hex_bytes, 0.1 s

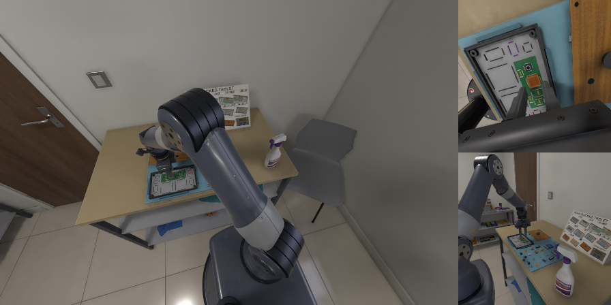R -269 627 398, 0 100 0, -25 0 97, 29. Base. Camera 675, 0 77 63, 100 0 0

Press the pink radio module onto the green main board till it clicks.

7487FB7BD800800800B73800800800
